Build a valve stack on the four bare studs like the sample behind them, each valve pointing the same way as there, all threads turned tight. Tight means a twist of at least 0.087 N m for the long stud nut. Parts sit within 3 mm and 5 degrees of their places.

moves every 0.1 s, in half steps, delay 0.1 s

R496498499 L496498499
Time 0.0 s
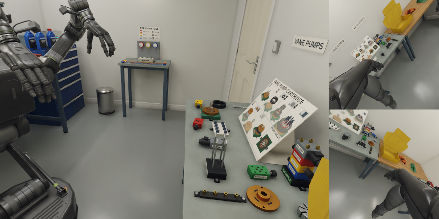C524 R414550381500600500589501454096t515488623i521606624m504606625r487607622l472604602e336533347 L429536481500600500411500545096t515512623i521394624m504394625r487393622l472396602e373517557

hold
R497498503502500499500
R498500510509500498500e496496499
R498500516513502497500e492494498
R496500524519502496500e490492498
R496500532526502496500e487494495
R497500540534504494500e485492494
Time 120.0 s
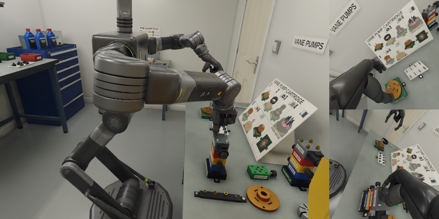C524 R555588401500600500540500592008t515531625i515563625m507543574r490541566l479539559e485525333 L570569505501600500401501511073t515497625i523410626m506409626r490460566l478461559e526530585

R499498504500378500500
R501498504500372500500
R501498504500370502500
R500498502500370502500e600500565
R498498501498370500500e591484569
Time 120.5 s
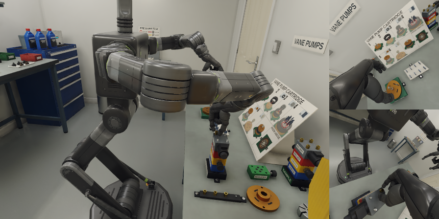C524 R555588401500600501435500576008t515531625i515563625m507543574r490541566l479539559e510528345 L571570505500600500401500511073t515497625i523410626m506409626r490460566l478461559e526530585

R496498501498370500500
R496498501498370500500e567482565
R498500500498368500500e556476560
R500498498496372499500e543460553
R499498498496390499500e529454544
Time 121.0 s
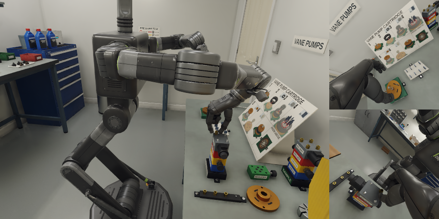C524 R555588401500600501402500480008t515531625i515563625m507543574r490541566l479539559e525523360 L570570506500600500401500511073t515497625i523410626m506409626r490460566l478461559e526530585

R498496500498414500500e517454533
R499496498500450500500
R499498498
hold
hold
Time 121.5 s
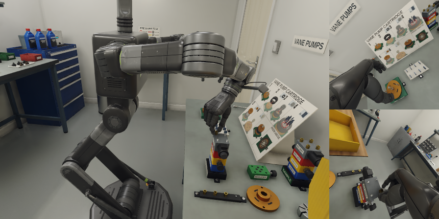C524 R555588401500600500418500443008t515531625i515563625m507543574r490541566l479539559e527517364 L570570506500600500401500511073t515497625i523410626m506409626r490460566l478461559e526530585

Rt500501500
R498498501498502500500t500506500i501496500
R498498501499506498500
Rt500506500i501496500
R498500500500506500500t500506499i500496500
Rt500500499i500496500
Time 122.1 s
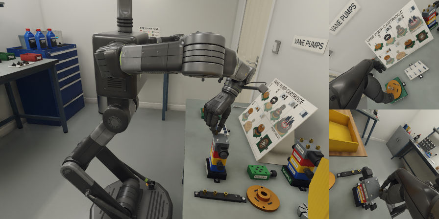C524 R555588402501600500416500446000t515536625i516559625m507543574r490541566l479539559e527517364 L570570506500600500401500511073t515497625i523410626m506409626r490460566l478461559e526530585

R496500499500504500500t500503499i500499499
R497498497500510500500t501507498i501495498m500500499r500500499
R496498499500522500500t501512497i501491497m500500497r500500497l500500498
R499498498500546500500t501514496i501490497l501500497
R498498500500570498500m500500497r500500497e486510480
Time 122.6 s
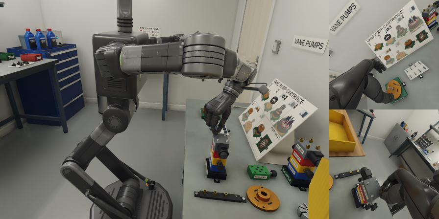C524 R555588402500600499411500455000t515537625i516557625m507543572r490541564l479539558e527519363 L570570506500600500401500511073t515497625i523410626m506409626r490460566l478461559e526530585

R499498498502596499500m500500497r500500497l501501497
R496500499502614499500t502512496m500500497r500500497e463506456
R497500497502624499500m500500497r500500497l500500498
R496498499500628498500m500500497r500500497l500500498
R498500500500630498500e425508433
